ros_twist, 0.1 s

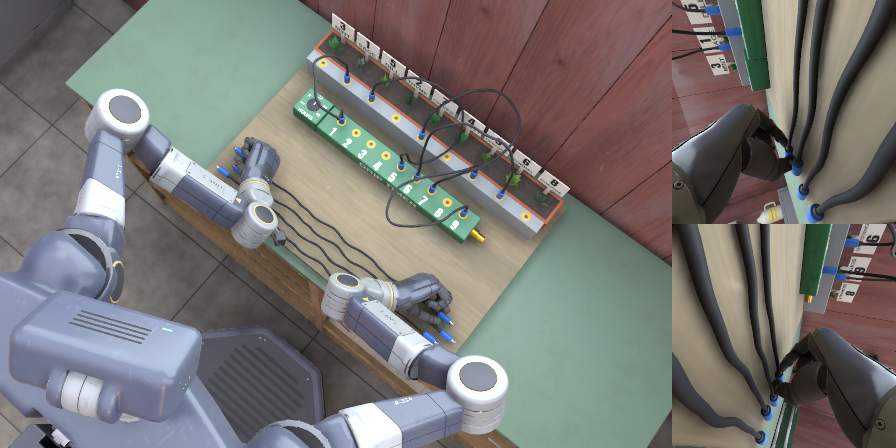R 460 -249 25, 2 -81 -58, 100 2 1, 5, tips 15 33 124, 15 61 126, 7 44 74, -10 40 66, -21 39 60. L 460 273 25, 3 81 -58, -100 4 0, 4, tips 15 -33 124, 15 -61 125, 6 -43 74, -10 -40 66, -22 -39 59. Base. Camera 170 -211 1363, 21 17 -96, 64 -77 1

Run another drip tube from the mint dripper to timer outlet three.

right_twist: {linear: {x: 0.000, y: 0.000, z: 0.000}, angular: {x: 0.00, y: 0.00, z: 0.00}}
right_gripper: {position: 0.001}
right_thumb: {thumb_x: 0.008, thumb_y: 0.038, thumb_z: 0.000}
right_index: {index_x: 0.009, index_y: -0.037, index_z: 0.000}
right_middle: {middle_x: 0.000, middle_y: 0.000, middle_z: 0.000}
right_ring: {ring_x: 0.000, ring_y: 0.000, ring_z: 0.000}
right_little: {little_x: 0.000, little_y: 0.000, little_z: 0.000}
left_twist: {linear: {x: 0.000, y: 0.000, z: 0.000}, angular: {x: 0.00, y: 0.00, z: 0.00}}
left_gripper: {position: 0.000}
left_thumb: {thumb_x: -0.004, thumb_y: -0.044, thumb_z: -0.001}
left_index: {index_x: 0.000, index_y: 0.047, index_z: -0.001}
left_middle: {middle_x: 0.000, middle_y: 0.000, middle_z: 0.000}
left_ring: {ring_x: 0.000, ring_y: 0.000, ring_z: 0.000}
left_little: {little_x: 0.000, little_y: 0.000, little_z: 0.000}
cmd_vel: {linear: {x: 0.000, y: 0.000}, angular: {z: 0.00}}
